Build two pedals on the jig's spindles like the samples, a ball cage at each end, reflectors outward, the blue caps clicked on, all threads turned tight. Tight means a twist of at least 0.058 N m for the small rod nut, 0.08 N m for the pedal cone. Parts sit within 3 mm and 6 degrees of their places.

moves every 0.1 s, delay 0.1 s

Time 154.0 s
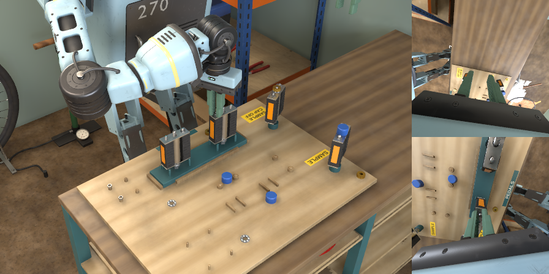C539 R506694513500600500411500545009e437653479 L587646557500600499563500422032e597624626

R500500500501500500510
R500500500501500500506
hold
hold
R500500500500497500500
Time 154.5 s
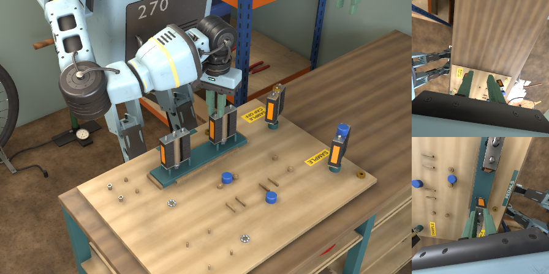C539 R506694513500600501411500545015e437654479 L587647557500600499563500422032e597624626

R500497500500482500500
R500494500500465500500
R500492500500453500500
R500492500500446500500
R500495500500443500500e501487496
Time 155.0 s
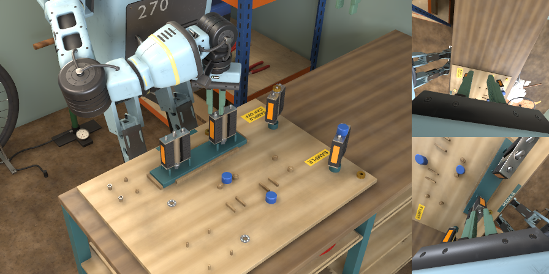C539 R505692513500600501400500502015e438651478 L587646557500600499563500422032e597624626

R500497501500442500500e500488497
R500499500500442500500
R501499500500442500500
R500501500500442500500
R500500500500442500500
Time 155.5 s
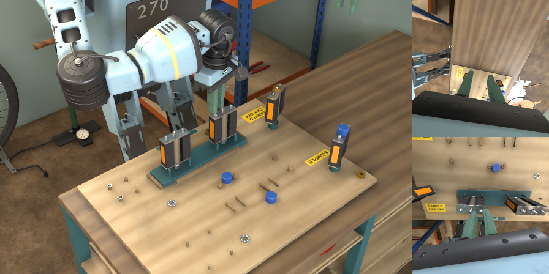C539 R506690513500600500448500414015e438646477 L587646557500600499563500422032e597624626

R500500500500443500500
R500500500500442500500e500491498
R500500500500442500500
R500500499500442500500
R500500500500443500500
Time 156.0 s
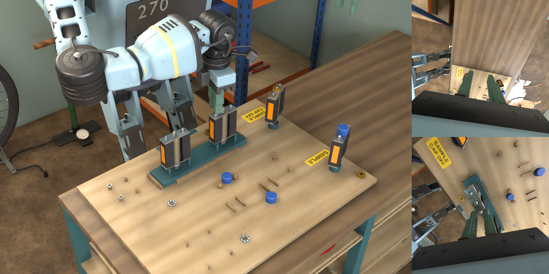C539 R506690513501600500551500414015e438642476 L587647557500600499563500422032e597624626

R500500500500442500500
R500500500500441500500
R500500499500442500500
R500501499500442500500e500492499
R500502500500443500500
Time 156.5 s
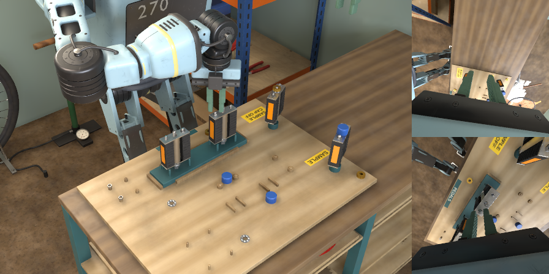C539 R506690513500600501600500503015e438640476 L587647557500600499563500422032e597624626

R500503500500443500500
R500506500500443500500
R500507500500443500500
R500507500500444500500
R500504500500453500500
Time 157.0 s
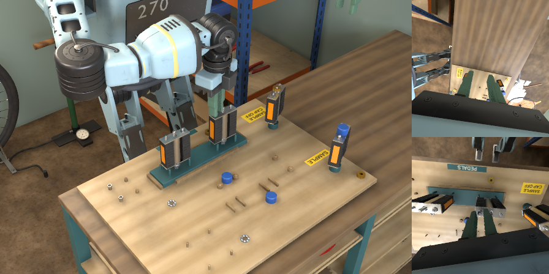C539 R506693513500600500547500588015e438639476 L587647557500600499563500422032e597624626

R500502501500464500485
R500500501500480500500
R500500500
hold
R500500500500503500500
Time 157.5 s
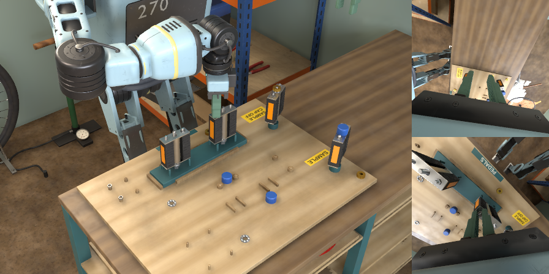C539 R506694513500600500495500600009e438638476 L587647557500600499563500422032e597624626

R500500500500518500500e499498499
R500500500500535500500
R500500500500548500500
R500500500500554500500
R500500500500557500500
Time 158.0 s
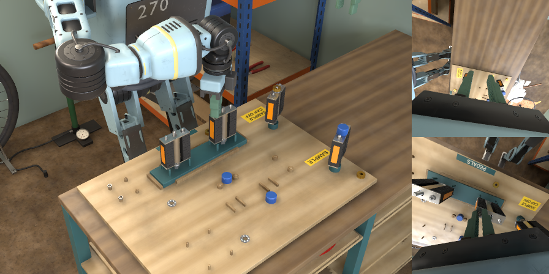C539 R506694513500600501539500592009e438639476 L587647557500600499563500422032e597624626

R500500500500558500500e499503500
R500500500500558500500
R500500500500557500500
R500500501500557500500
R500500501500557500500
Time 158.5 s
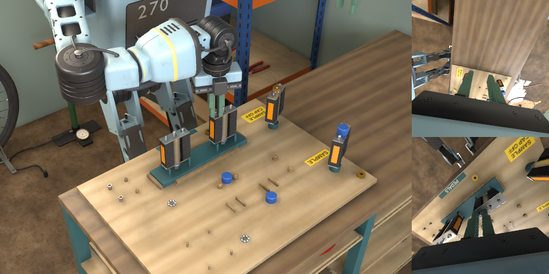C539 R506694513500600501599500511009e437642476 L587647557500600499563500422032e597624626

R500500501500558500500e500505501
R500500501500558500500
R500500501500558500500
R500500500501558500500
R500500500501558500500e500506501
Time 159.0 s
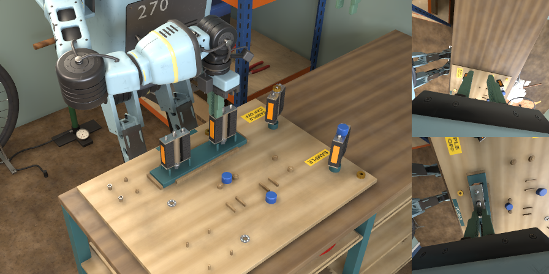C539 R505694513500600500559500419009e437645477 L587646557500600499563500422032e597624626

R501500500500558500500
R500500501500557500500
R500500501500558500500
R500500500500558500500
R501500500500557500500e500506502
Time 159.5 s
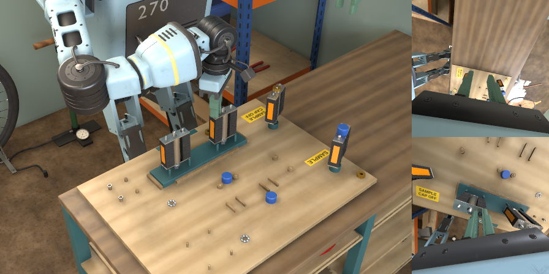C539 R505694513500600500457500410009e438650478 L587646557500600499563500422032e597625626

R500500500500557499500
R500500500500558500500
R500500500500558500500
R501499500500556500500e500506502
R500499500500547499500e499494498
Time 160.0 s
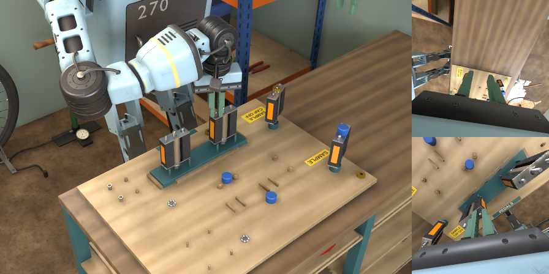C539 R506694513500600500400500493009e438654479 L587647557500600499563500422032e597625626

R500500500500535500500
R500500500500520500500
R500500500500507500500
hold
hold
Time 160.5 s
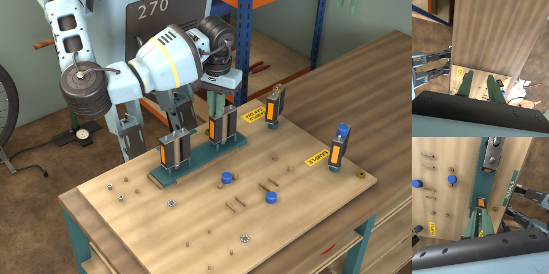C539 R506694513500600500411500545009e438654479 L587647557500600499563500422032e597624626

R500499500500500500510
R500499500500500500506
hold
hold
R500499500500491500500e500495498
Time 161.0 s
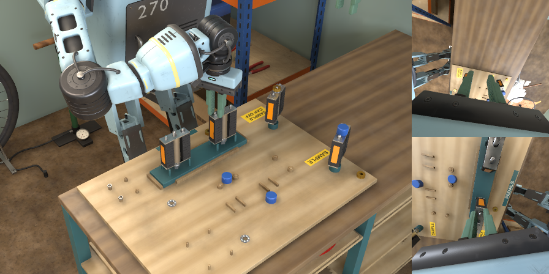C539 R506694513500600501411500545015e438654479 L587646557500600499563500422032e597624626

R500496500500474500500
R500493500500458500500
R500492500500448500500
R500493500500443500500
R500496500500443500500e500488497
